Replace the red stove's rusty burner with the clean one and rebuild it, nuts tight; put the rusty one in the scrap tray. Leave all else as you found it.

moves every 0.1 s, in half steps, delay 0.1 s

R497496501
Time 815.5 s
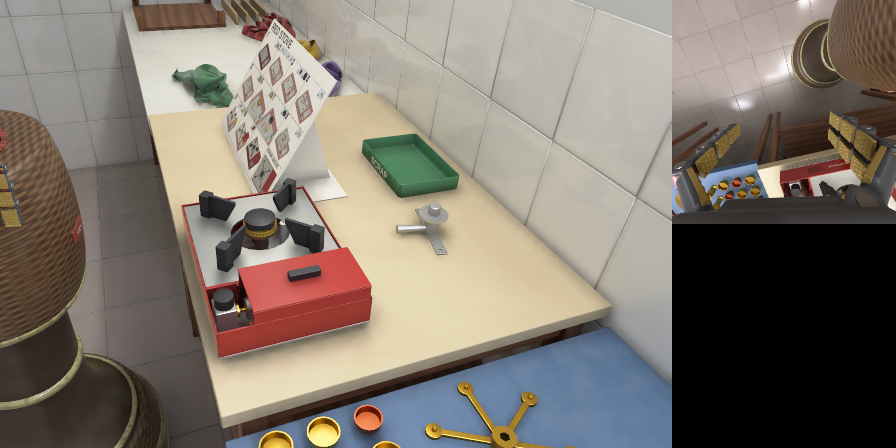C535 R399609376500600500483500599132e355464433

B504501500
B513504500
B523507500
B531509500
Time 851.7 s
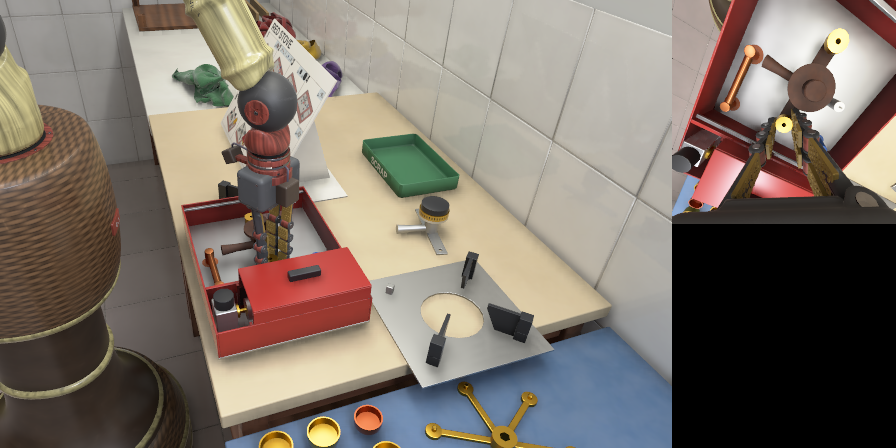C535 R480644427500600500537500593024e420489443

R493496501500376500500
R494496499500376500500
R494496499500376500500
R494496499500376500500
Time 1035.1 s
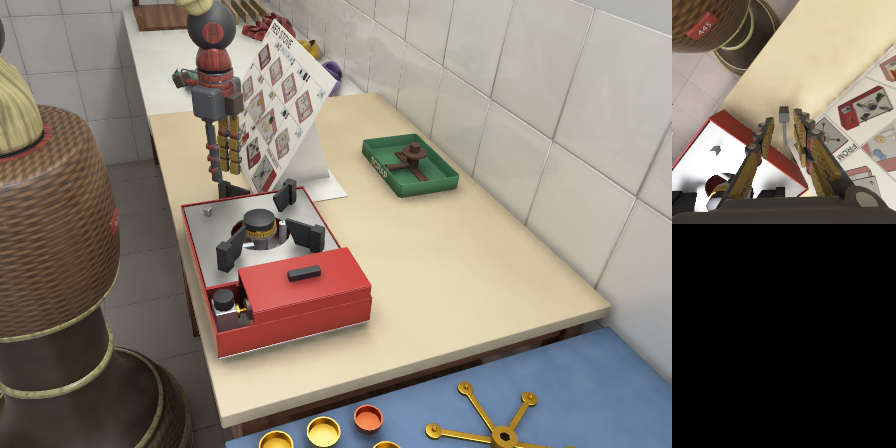C535 R449639486500600500539500592032e399478473

R496540498500500500500
R499528497
R499512497
hold
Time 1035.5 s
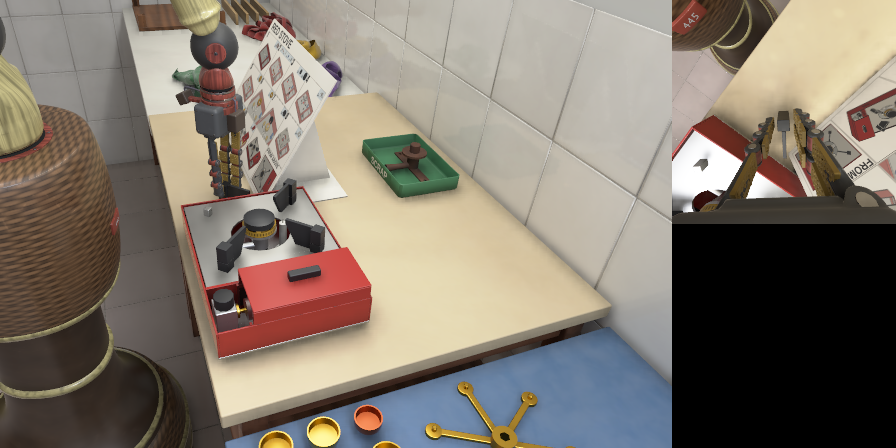C535 R449646486500600500539500592032e404482474

hold
R498498499500500500478
R498498499
hold
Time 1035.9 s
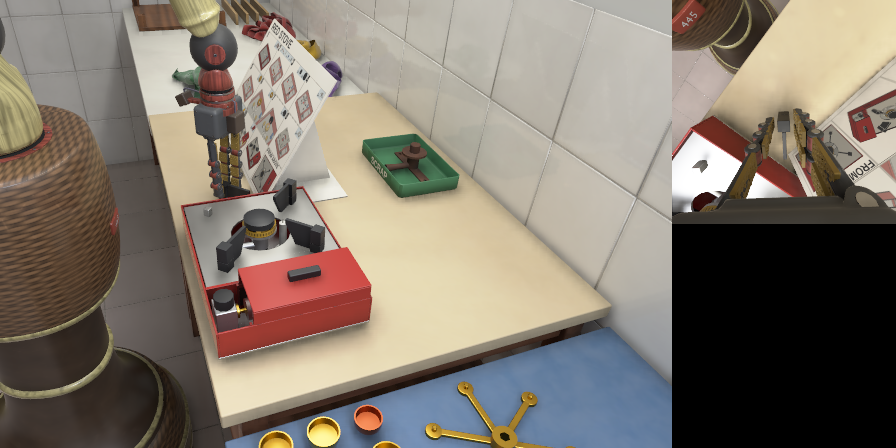C535 R449646487500600500539500592032e405483475

hold
hold
hold
hold
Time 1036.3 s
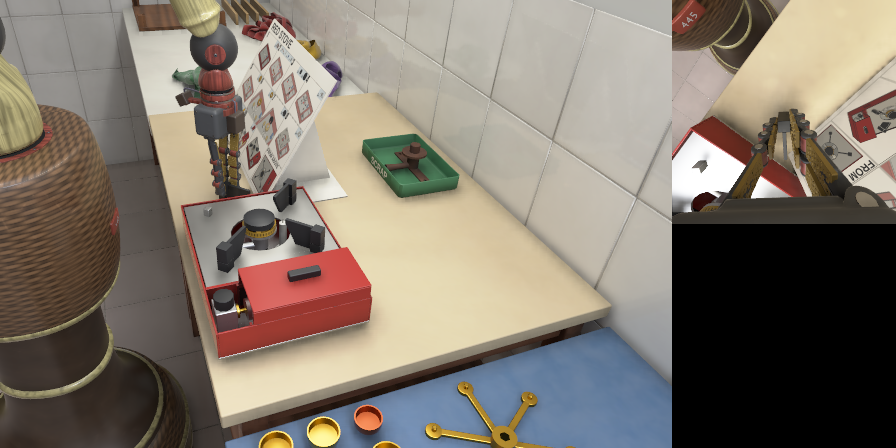C535 R449646486500600500539500592019e404482474

hold
hold
hold
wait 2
R499478497
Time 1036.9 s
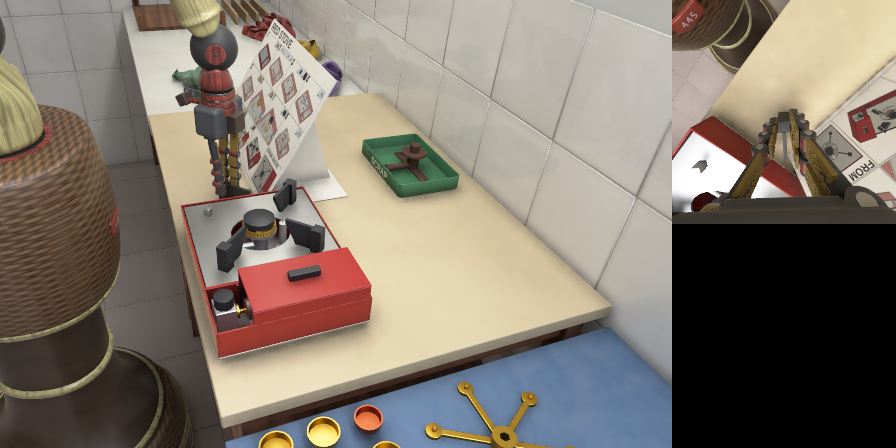C535 R449646486500600500539500592018e404482475

R498458495
R499434487
R496422474
R497422453
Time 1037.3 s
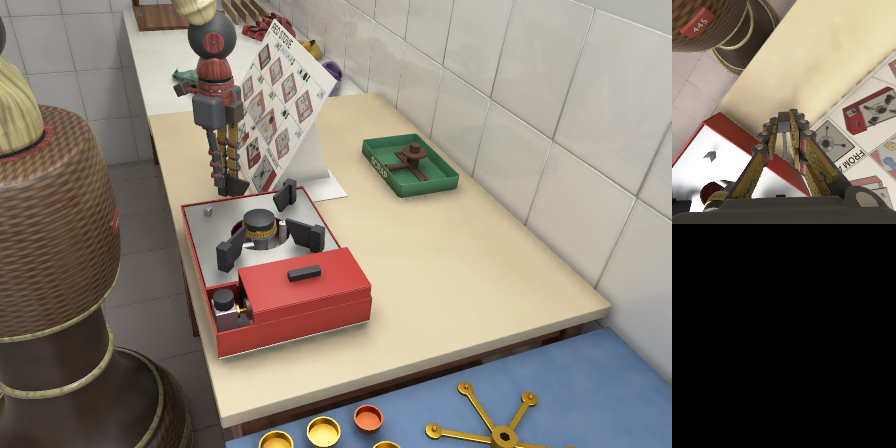C535 R449639486500600500539500592018e399478473

R498434431
R497458413
R497476403
R494492404
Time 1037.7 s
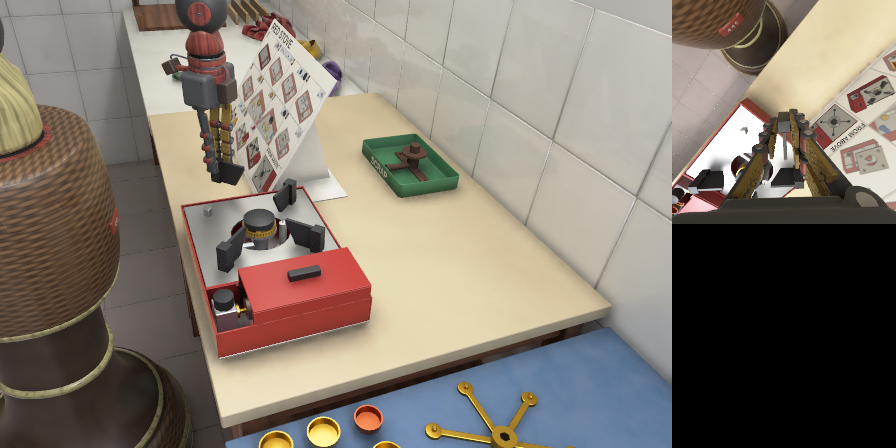C535 R448625471500600501539499592018e387471463

R497496413
R496498435
R496496455
R497496477498498499500
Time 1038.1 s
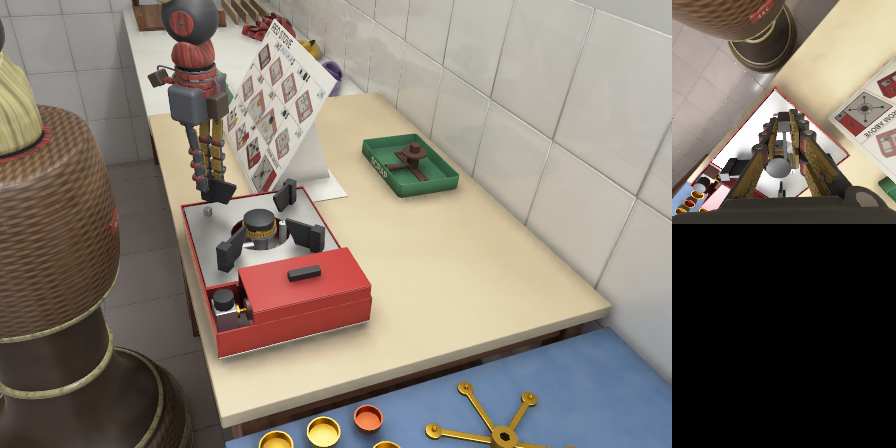C535 R448625455500600501539499592018e387470459

hold
R498498499
hold
hold
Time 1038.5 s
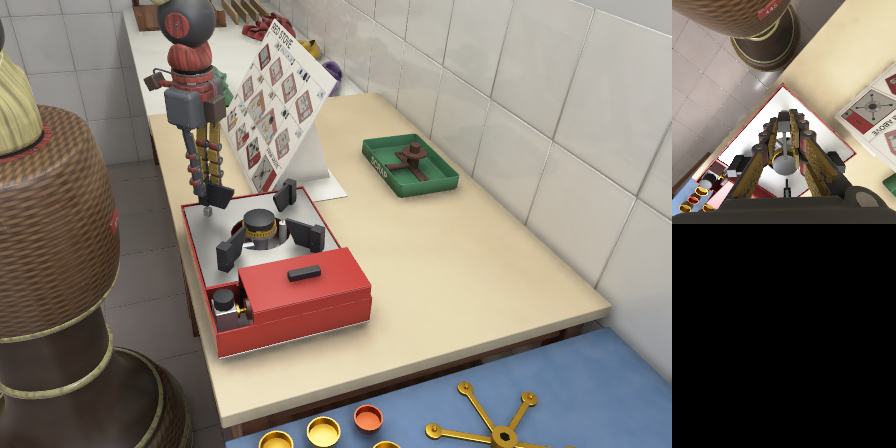C535 R448625453500600500538500592018e387470459

R499502497499500497500
R498506499
R498510499499500497500
R498510499
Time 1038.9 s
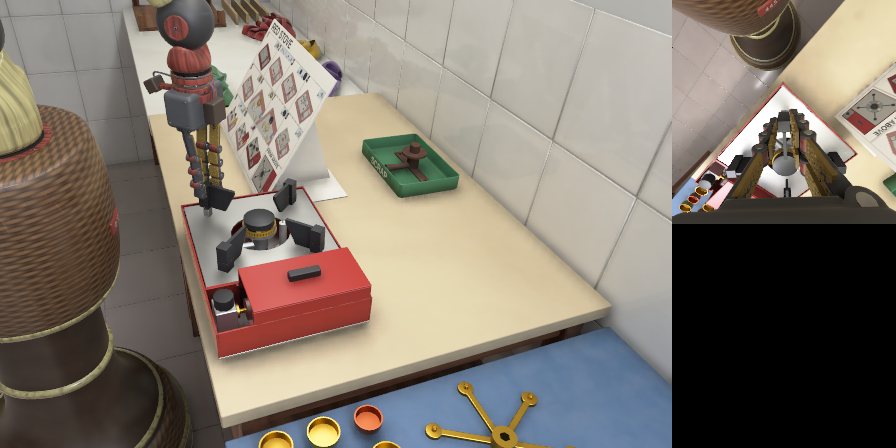C535 R448626453501600499538500592018e387471459

R498510499
R498508499
R498508499
R498508499
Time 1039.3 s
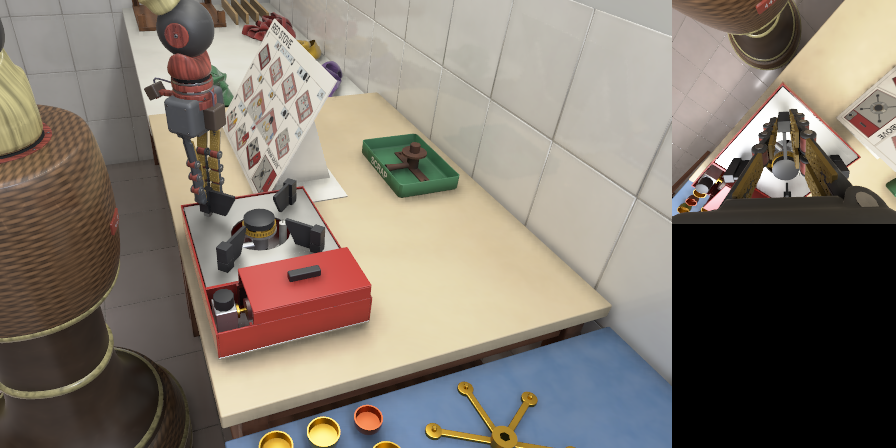C535 R448629453502600499538500592018e389472458

R498508499
R498506499
hold
hold
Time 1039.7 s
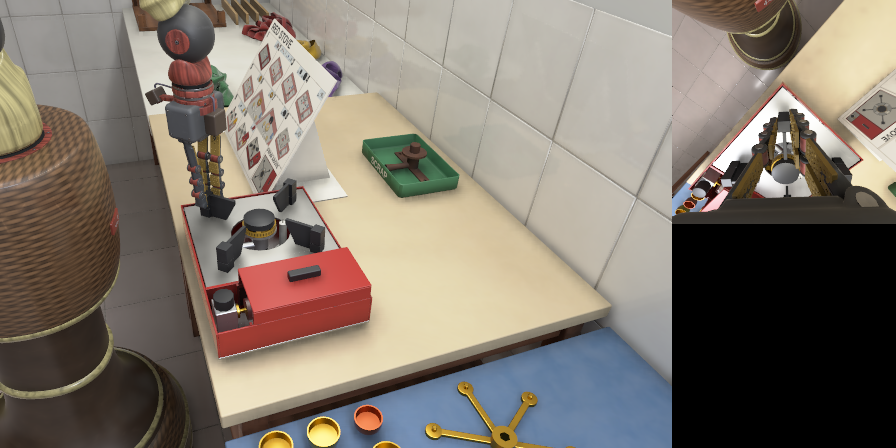C535 R448631453502600499538500592018e391473458

hold
R496498498500500500514
hold
hold
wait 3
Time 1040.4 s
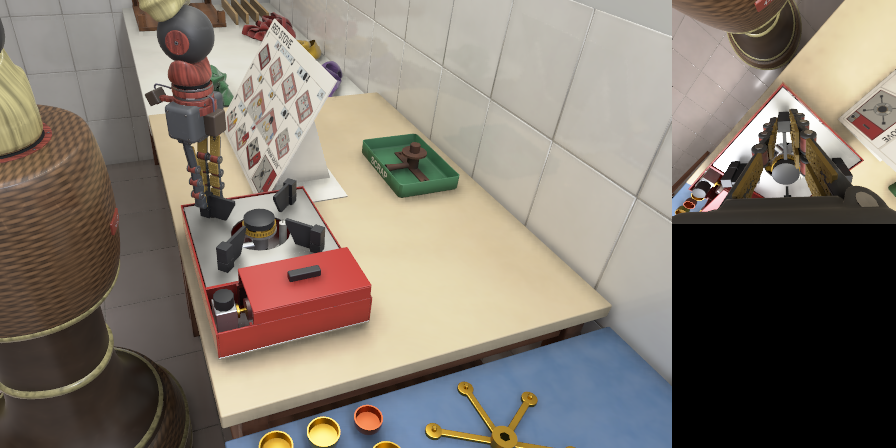C535 R448631453502600499538500592022e391473458

hold
hold
R500486500
R498466499
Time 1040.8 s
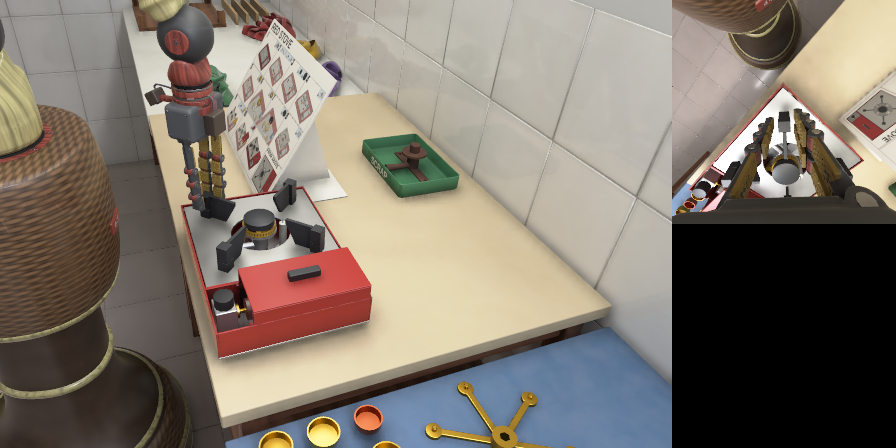C535 R448631453502600499538500592032e391473458

R498440499501500498528
R498414499
R498402499
R498400499
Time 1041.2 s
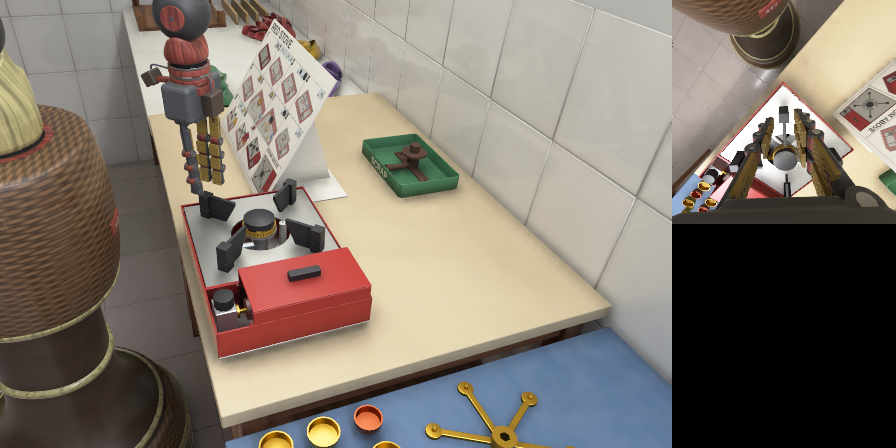C535 R448617453503600500538499592032e377466460

R498414499
R500436500
R500462500
hold
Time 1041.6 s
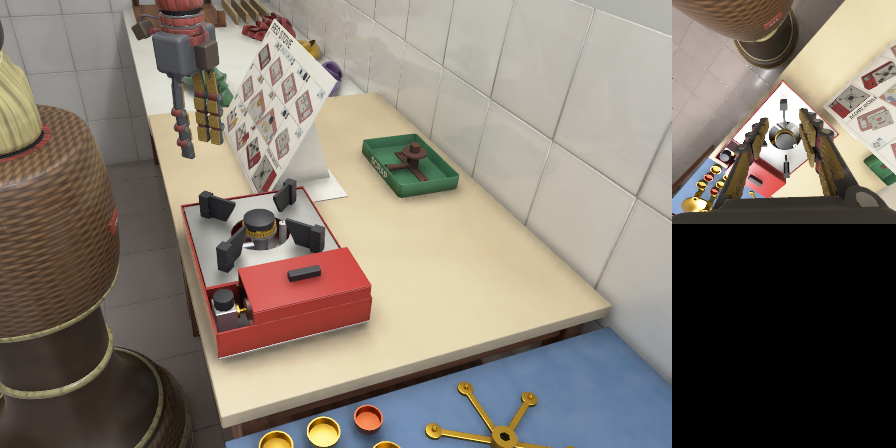C535 R448603453503600500538499592054e368463460

R499494497
hold
hold
hold
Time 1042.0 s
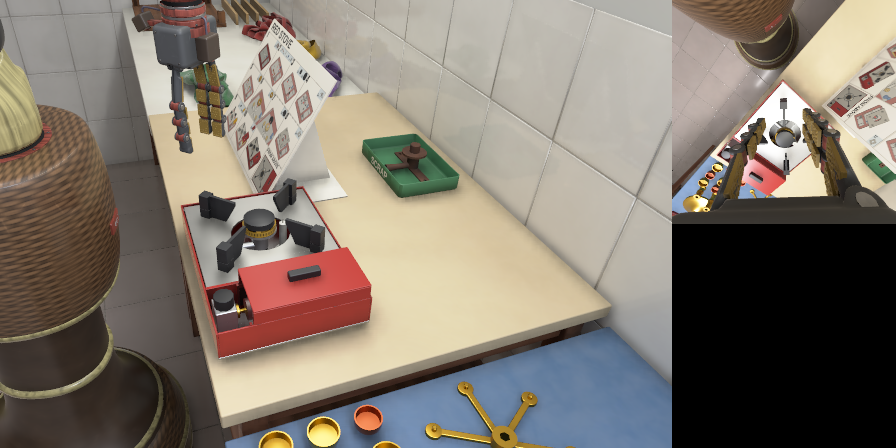C535 R448601453502600500538499592060e367463461

hold
hold
hold
hold
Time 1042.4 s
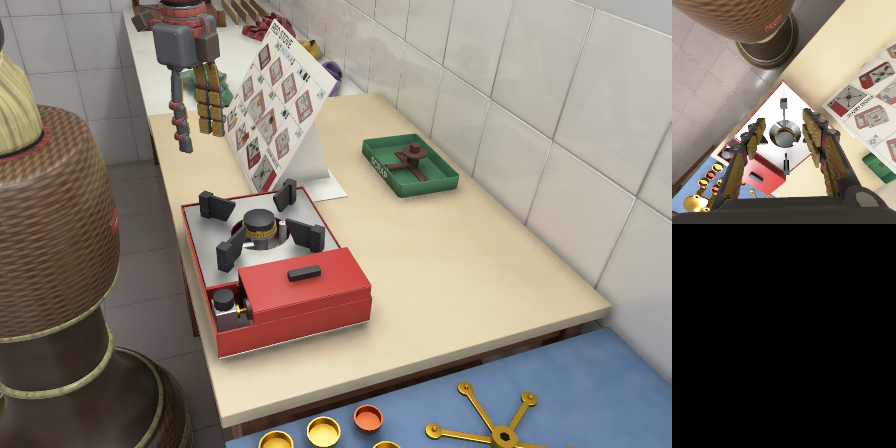C535 R448601453502600500538499592060e367463461

hold
hold
hold
hold
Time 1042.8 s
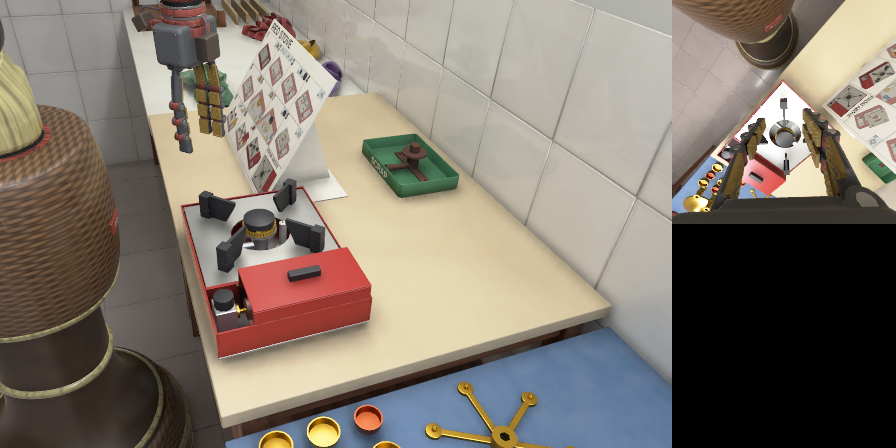C535 R448601453502600500538499592060e367463461

done
